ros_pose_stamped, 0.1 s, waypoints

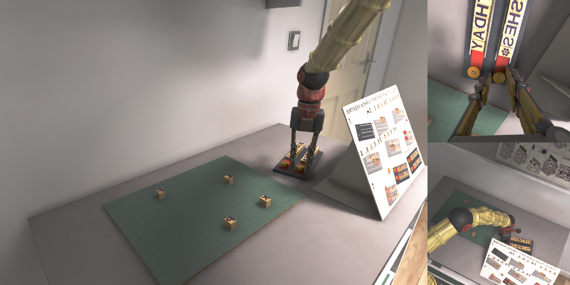R 561 -395 48, 0 -1 -100, -93 -36 0, 31. Base. Camera 307 345 445, 59 -70 -40, -77 -64 -1
pose: {position: {x: 0.5611, y: -0.3950, z: 0.0484}, orientation: {x: 0.823, y: -0.568, z: 0.002, w: 0.002}}
gripper: {position: 0.0305}
base: {forward: 0.0000, left: 0.0000, turn_left: 0.000}

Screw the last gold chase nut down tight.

pose: {position: {x: 0.5613, y: -0.3946, z: 0.0478}, orientation: {x: 0.834, y: -0.552, z: 0.001, w: 0.002}}
gripper: {position: 0.0156}
base: {forward: 0.0006, left: 0.0001, turn_left: 0.001}
